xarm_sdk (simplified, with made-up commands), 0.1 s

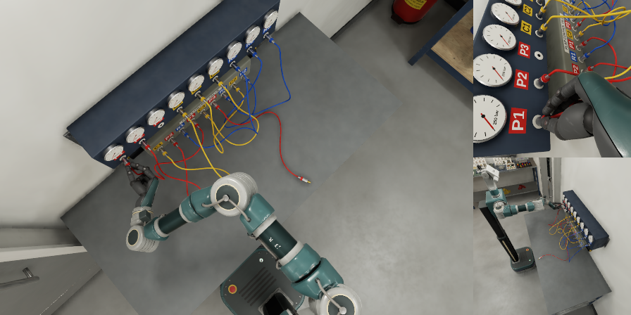R 690 -15 330, 100 -1 -1, -2 -91 -41, 0, tips 16 38 125, 21 54 126, 4 52 123, -10 40 66, -21 39 59. Base. Camera 325 -115 1322, 16 -15 -97, -69 -72 0
arm.set_servo_cartesian([690.4, -15.3, 330.2, -91.3, -66.1, -89.6])
arm.set_gripper_position(2)
arm.move_thumb(16.3, 38.1, 125.2)
arm.move_index(20.8, 54.1, 125.5)
arm.move_middle(3.7, 52.4, 122.9)
arm.move_ring(-10.1, 39.8, 65.9)
arm.move_little(-21.2, 39.4, 59.2)
base.move(0.0, 0.0, 0.0)

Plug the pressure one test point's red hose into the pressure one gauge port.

arm.set_servo_cartesian([705.4, -17.6, 332.8, -90.4, -66.0, -90.5])
arm.set_gripper_position(5)
arm.move_thumb(14.3, 45.1, 123.2)
arm.move_index(20.5, 54.3, 125.0)
arm.move_middle(3.7, 57.4, 127.9)
arm.move_ring(-10.2, 39.7, 65.9)
arm.move_little(-21.5, 39.4, 58.6)
